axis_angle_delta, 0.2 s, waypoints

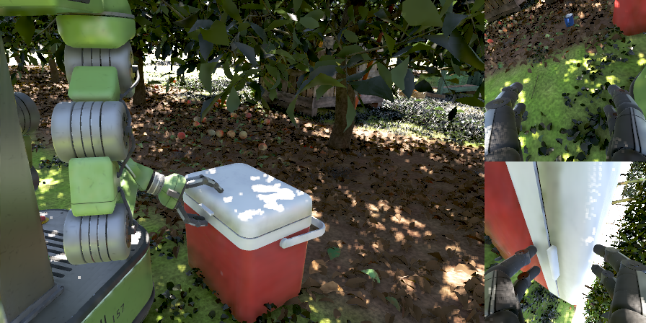R 294 -335 308, 44 -77 -47, 40 -30 87, 87, tips 19 -51 147, 18 51 147, -18 51 147, -18 -50 146. L 271 318 215, 72 -39 -58, -63 -72 -30, 126, tips 18 74 147, 18 -74 147, -18 -74 147, -18 74 147. Camera -481 -642 741, 91 25 -34, 27 -96 2

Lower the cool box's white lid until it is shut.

right position: 0.1 -0.1 -1.7; rotation: -0.58 -0.05 -0.81 0.4; gripper: 8.1; thumb: 0.0 0.0 0.0; index: 0.0 -0.1 0.0; middle: 0.0 0.0 0.0; ring: 0.0 -0.1 0.0
left position: 0.0 0.0 0.0
